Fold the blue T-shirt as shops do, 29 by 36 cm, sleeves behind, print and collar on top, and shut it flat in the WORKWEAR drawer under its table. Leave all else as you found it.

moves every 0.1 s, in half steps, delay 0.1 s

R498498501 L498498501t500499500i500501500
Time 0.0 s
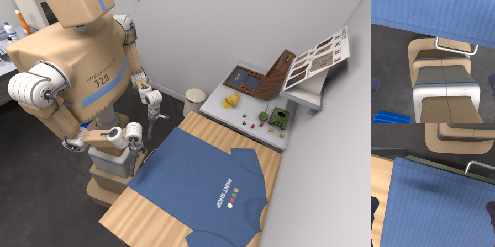C548 R464715372500600500528500596126t500426646i500574647e400677374 L477715427500600500472500404126t500575646i500426647e447674485

L501500502t500488500i500512500
L505504504500502500500
L511508507500504500500t500489500i500511500
L516514509500506500500t500493500i500511500
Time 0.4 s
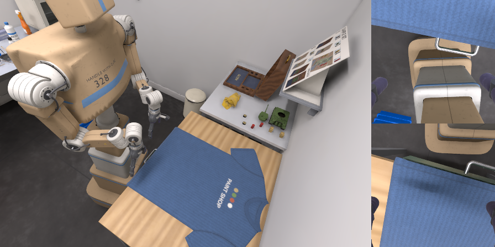C548 R464715371500600500528500596126t500426646i500574647e400677374 L478716428500600500471500404110t500563646i500437647e447674485

L520518510500506500500t500494500i500511500
L520518510500506500500t500495500i500511500
L520518510499506498500t500494500i500511500
L520518512499506498500t500493500i500511500
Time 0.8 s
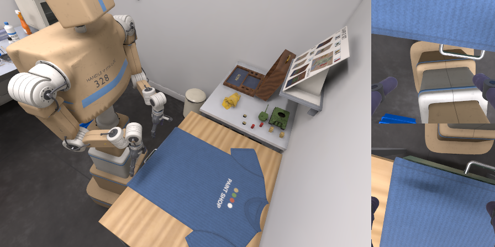C548 R464715372500600500528500596126t500426646i500574647e400677374 L483720429499600500467500406090t500556646i500450647e447674485

L522518512500506500500t500492500i500511500
L520518510500506500500t500492500i500504500
L520518510500506500500t500492500i500504500
L522518510501506498500t500492500
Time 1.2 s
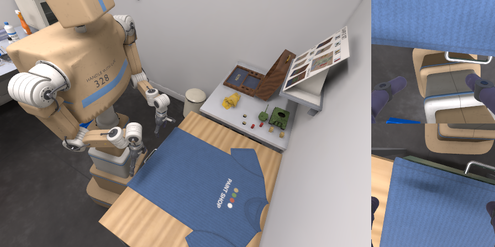C548 R464715372500600500528500596126t500426646i500574647e400677374 L487724431500600500463500407070t500546646i500460647e447674485

L522518510501508498500t500503500
L520518510498508499500t500493499i500517497
L520518512498506499500t500499499i500501499
L520518510500506500500t500486498i500514497
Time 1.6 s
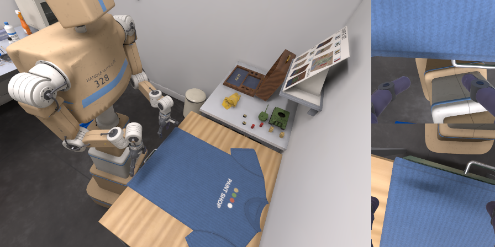C548 R464715372500600500528500596126t500426646i500574647e400677374 L492729433500600500458500409056t500541646i500468646e448674485

L522518510501506498500t500499500i500492501
L520518510501506498500
L520518510500506500500
L520516510500506500500
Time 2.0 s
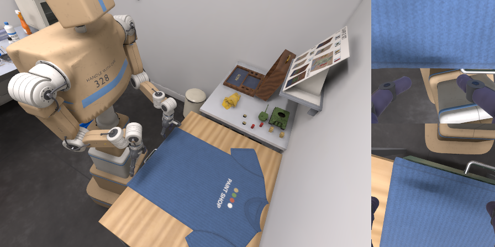C548 R464715372500600500528500596126t500426646i500574647e400677374 L497733435500600500454500411056t500537646i500464646e449673484

L518516509498506499500i500499500
L514512508498506499500
L511508507
L507504504501502498500
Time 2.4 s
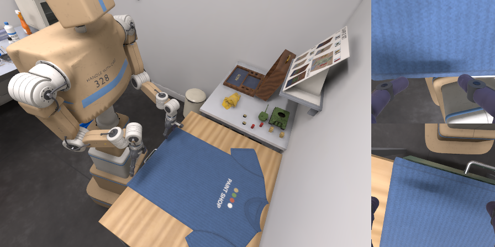C548 R464715372500600500528500596126t500426646i500574647e400677374 L501736437499600500451499413059t500538646i500462647e451673483

L503502503
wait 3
L498498501
hold
L495496503
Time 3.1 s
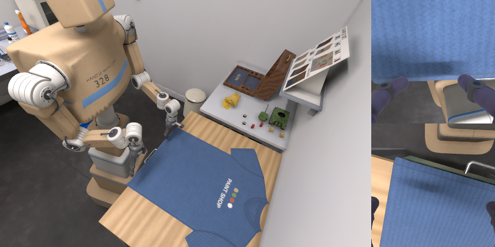C548 R464715372500600500528500596126t500426646i500574647e400677374 L502737437500600500450500413059t500538646i500462647e451672483

hold
hold
hold
L500500500
L500504500
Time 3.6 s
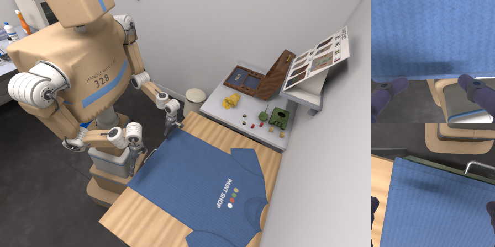C548 R464715372500600500528500596126t500426646i500574647e400677374 L501737438500600500450500413059t500538646i500462647e451673484

L498510501
L498512501
L498514501
L498514501
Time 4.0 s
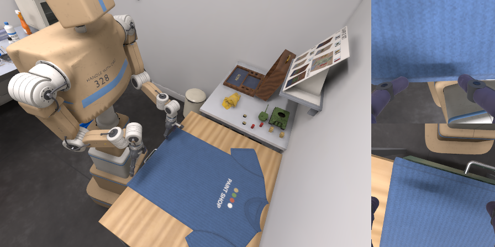C548 R464715372500600500528500596126t500426646i500574647e400677374 L501739437500600500450500413059t500538646i500462647e451672483

L499514502
L499514502
L498512499
L498510499
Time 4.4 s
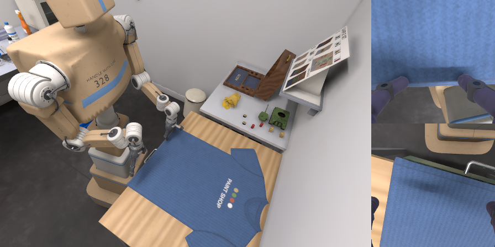C548 R464715372500600500528500596126t500426646i500574647e400677374 L501743438500600500450500413059t500538646i500462647e451672483

L498506501
L499502502
hold
hold
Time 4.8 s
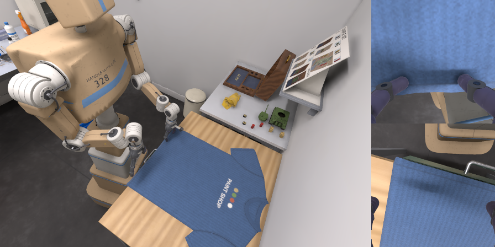C548 R464715372500600500528500596126t500426646i500574647e400677374 L501744437500600500450500413059t500538646i500462646e451672482

hold
hold
L498500501i500499501
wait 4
Lt500495500i500505500
hold
Lt500495500
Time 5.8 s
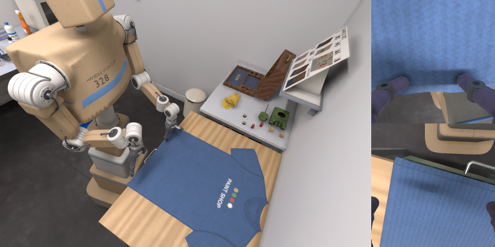C548 R464715372500600500528500596126t500426646i500574647e400677374 L501744437500600500450500413057t500537646i500463647e452672482

Lt500495500i500505500
Lt500495500i500505500
Lt500495500i500505500
Lt500495500i500505500
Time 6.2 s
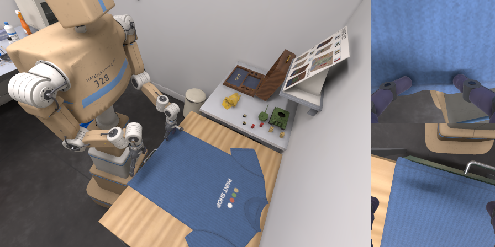C548 R464715372500600500528500596126t500426646i500574647e400677374 L501744437500600500450500413048t500532646i500467646e452672482

Lt500495500i500505500
Lt500495500i500505500
Lt500495500i500499500
Lt500495500
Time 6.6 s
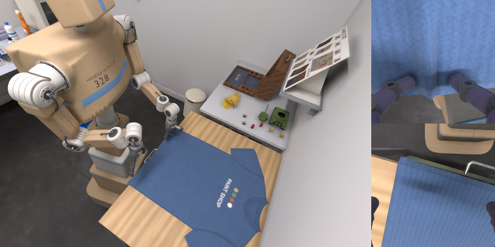C548 R464715372500600500528500596126t500426646i500574647e400677374 L501744437500600500450500413040t500527646i500471646e452672482

Lt500495500i500498500
Lt500495500
Lt500495500
Lt500494500
Lt500494500
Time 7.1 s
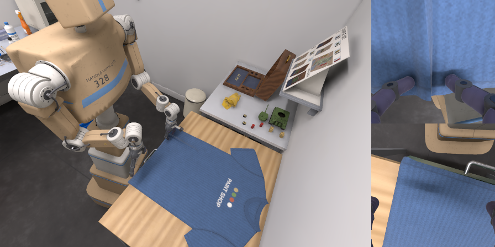C548 R464715371500600500528500596126t500426646i500574647e400677374 L501744437500600500450500413036t500522646i500470646e451672482

Lt500494500
Lt500494500
Lt500494500
Lt500494500
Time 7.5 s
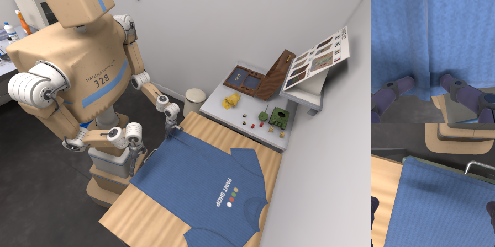C548 R464715371500600500528500596126t500426646i500574647e400677374 L501744437500600500450500413029t500516646i500470646e451672482

Lt500494500
Lt500494500
Lt500494500
Lt500494500
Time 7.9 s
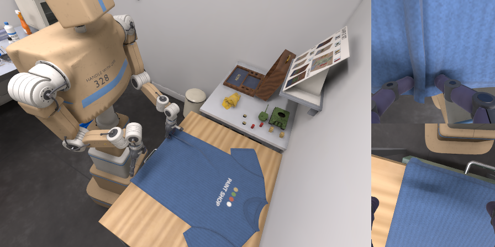C548 R464715371500600500528500596126t500426646i500574647e400677374 L501744437500600500450500413023t500509646i500469646e451672482

Lt500494500
Lt500494497i500508499
Lt500483489i500528491
Lt500474481i500544480
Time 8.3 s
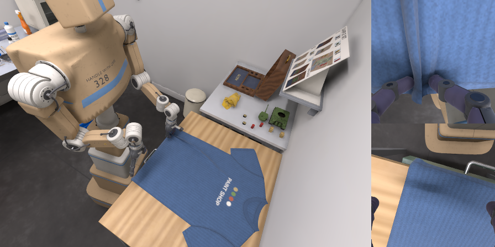C548 R464715371500600500528500596126t500426646i500574647e400677374 L501744437500600500450500413015t500502646i500470646e451672482

Lt500474481i500542477
hold
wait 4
R501496498501506498500t500512500i500488500 L498496501
R501494496502514494500 L498492501
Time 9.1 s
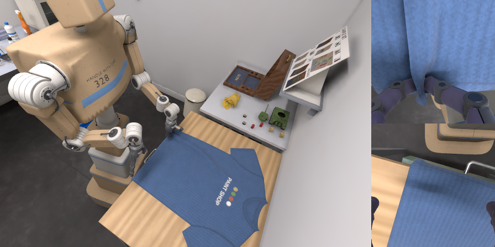C548 R464715372500600500528500596126t500426646i500574647e400677374 L501745437500600500450500413000t500496642i500479644e451672482

R504490493501524490500t500511499i500489499 L497490503500502500500
R506488491501532488500t500507499i500490499 L496488507498504499500
R509486488501536488500t500506500i500489500 L494486509
R511484489501536488500t500505500i500488500 L493484511501502498500
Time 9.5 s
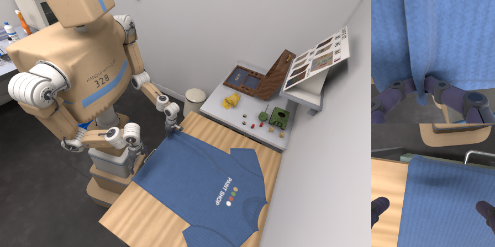C548 R466714370506600501542497591102t500440646i500559647e398677374 L501743438500600499449500414000t500496642i500479644e451673483

R513484489501534488500t500506500i500488500 L495486511501502498500
R513482489504534486500t500507500i500488500 L495486511500504500500
R515482490504534486500t500508500i500490500 L495486511498504499500
R515482490501534488500t500508500i500495500 L494486513
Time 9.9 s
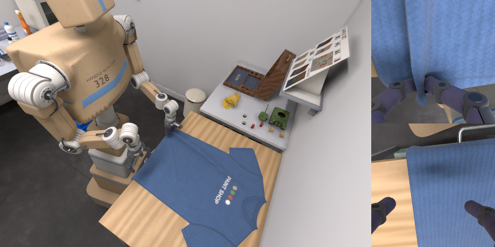C548 R469711367515599500564490577080t500448646i500545647e397678372 L500741440501600499447500415000t500496642i500479644e449674486

R515480490503534488500t500508500i500497500 L494488515501502498500
R515480492508536488500t500508500i500498500 L494488515501504498500
R517480492509536488500t500499500i500494499 L495488517
R517480492509534490500t500511499i500478496 L496490522498504499500
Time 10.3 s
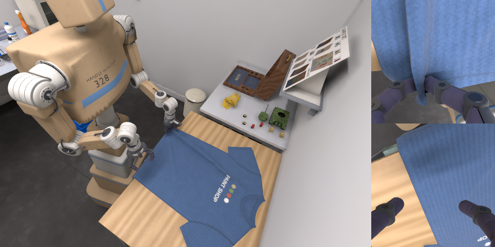C548 R473707365523597499580482558065t500458646i500539647e397678370 L499738442502600499446500416000t500496642i500479644e447675488

R519478491509534490500t500504500i500494500 L498490524
R521476491511534489500t500503500i500506501 L497490526499502498500
R521476491511534489500 L497488526501504498500
R521476493509534490500 L496490530501504498500
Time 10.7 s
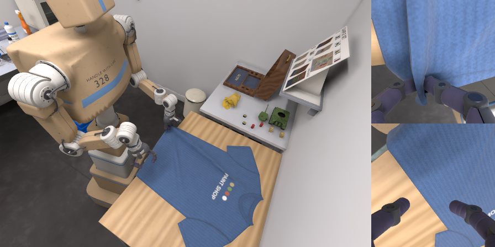C548 R477703363530596500590472535050t500463646i500530646e399678369 L499737447503600498444500417000t500496642i500479644e444676492

R522476494509536490500t500499500 L498490531498504499500
R522476494509534490500 L498490531498504499500
R523476492509534488500 L498490529
R521478493511534489500 L498492531501502498500
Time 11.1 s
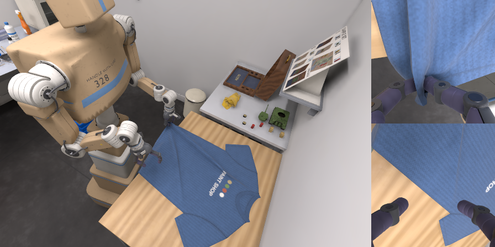C548 R482699362536593498593464509059t500462646i500538647e402677367 L498735453504600497441500419000t500496642i500479644e441677495

R521480493513534489500 L498492531501504498500
R521480493515532490500 L498492531499504498500
R521480493515532490500 L498494531499504498500
R522480494515532490500 L497494532499504498500
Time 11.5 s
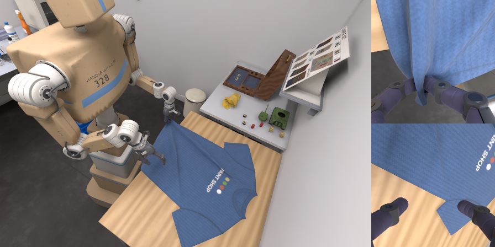C548 R487695360542591497589458483060t500462646i500538647e405677365 L498734459505600496440500420000t500496642i500479644e438677498

R522480496516532488500 L499494535500504500500
R522482496518530488500 L499492533500504500500
R522482496518530488500 L499494533501504498500e482500497
R524482496517532490500 L501494535499506498500e481500495
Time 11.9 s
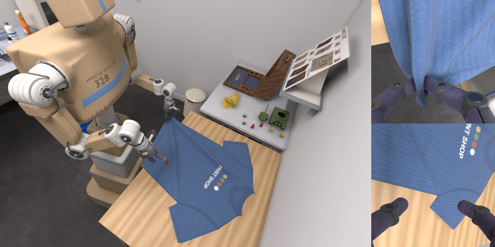C548 R493691359548588498579455458060t500462646i500538647e407676365 L498733466505600495437500422000t500496642i500479644e434678500

R524482496515532490500 L498494537
R522482496515532490500 L501494534499504498500
R520482495518532488500 L501496534499504498500
R521484498518532488500 L501494534499504498500
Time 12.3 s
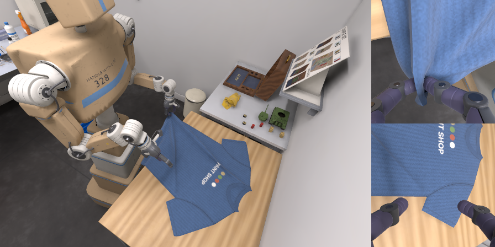C548 R498688358553584496564457436060t500462646i500538647e410675363 L498732473507600494435500424000t500496642i500479644e430678499

R521484499520530489500 L499494533501504498500
R521484498522528489500 L499494533501504498500
R521484499522528489500 L499496533500504500500
R521484499522528489500 L499496533498504499500
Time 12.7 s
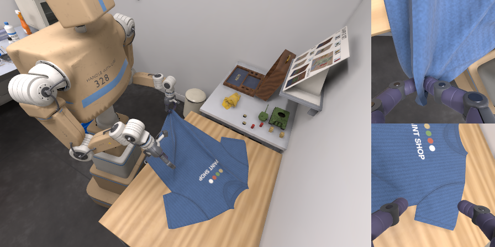C548 R503685357559581496544464418060t500462646i500538647e413675363 L499731480508599493433500426000t500496642i500479644e428678498

R521484499522528489500 L502496532499504498500
R521486499522528489500 L501496534499504498500
R520486501522528489500 L502494532501506498500
R520486501524528490500 L502494532
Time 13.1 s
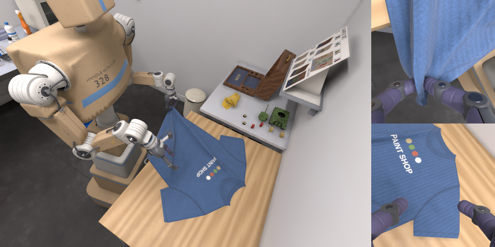C548 R508682357564577496524476406060t500462646i500538647e415674364 L499731486508599491430500428000t500496642i500479644e426677495

R520486501522528489500 L502496532501504498500
R518488501522526489500 L500496531499504498500
R516488502519522491500 L499496527499504498500
R512490503514518494500 L501496521
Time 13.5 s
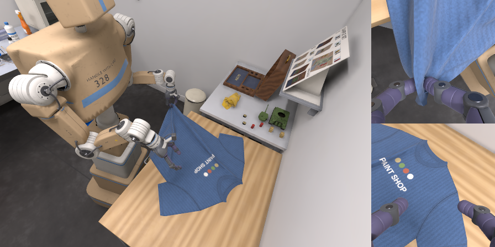C548 R513680357568573495503491400060t500462646i500538647e418673365 L500731493509599491428500431000t500496642i500479644e427677493

R508492502510514494500 L500496515500502500500
R504494501507510496500 L499496510
hold
L499498502
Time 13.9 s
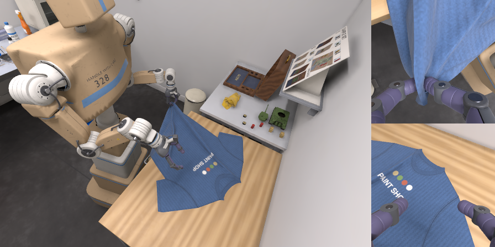C548 R515679358570571494492500400060t500462646i500538647e419673365 L500731496509599490427500432000t500496642i500479644e427677491

hold
hold
hold
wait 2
R496494501
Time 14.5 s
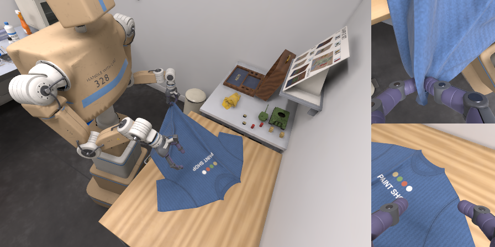C548 R515678358570571494492500400060t500462646i500538647e419673365 L500731496509599490427500432000t500496642i500479644e428677491

hold
hold
hold
R498500499 L498496501
R498504499e502506501 Le504506493
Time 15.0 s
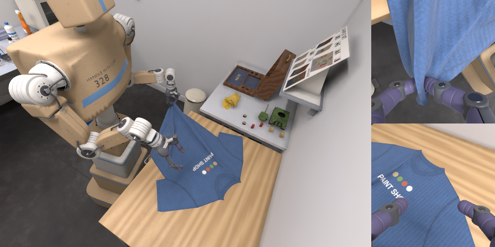C548 R515678358570571494492500400060t500462646i500538647e419673364 L500731497509599490427500432000t500496642i500479644e428677491

R498506501e502508499
L498498499
hold
hold
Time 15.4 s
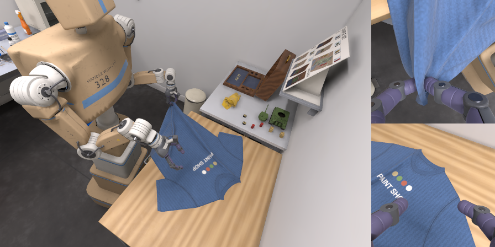C548 R515679358570571494492500400060t500462646i500538647e419674364 L500731497509599490427500432000t500496642i500479644e428678490

hold
hold
hold
R498500499 L498500499
R498510499e502512501 L498510499e498514506
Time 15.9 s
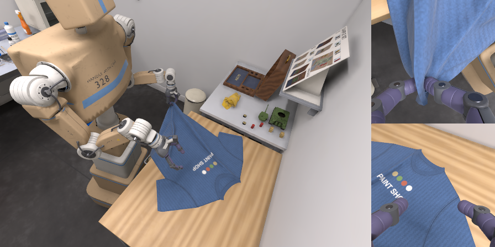C548 R515679358570571494492500400060t500462646i500538647e419674364 L500731497509599490427500432000t500496642i500479644e428678490

R498526501e502528499 L498524501e498532508
R496542501e502542501 L498540501e497544510
R498550499e499544510 L498550499e497546510
R498550499e499546510 L498552499e500546508
